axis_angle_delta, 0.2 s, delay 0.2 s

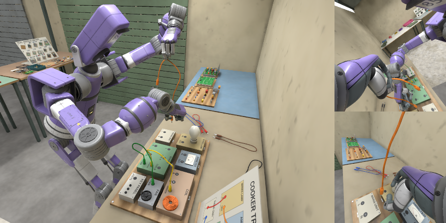R 501 59 187, -26 30 -92, 76 65 0, 13, tips 17 27 106, 17 67 108, 7 44 74, -10 40 66. L 455 80 467, 3 -14 -99, -9 99 -15, 0, tips 17 -40 107, 19 -53 108, 6 -45 63, -10 -43 56. Base. Camera 744 -697 694, -30 81 -50, 94 35 1

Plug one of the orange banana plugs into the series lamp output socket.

right position: -1.6 1.9 0.0; rotation: 0.91 -0.36 0.20 0.4; gripper: 1.4; thumb: 0.0 0.0 0.0; index: 0.0 0.0 0.0; middle: 0.0 -0.1 0.0; ring: 0.0 -0.1 0.1
left position: 0.0 0.0 0.0; thumb: 0.1 -0.6 -0.3; index: 0.1 0.6 -0.3; middle: 0.0 0.1 0.0; ring: 0.0 0.0 0.0
base: 0.0 0.0 0.0
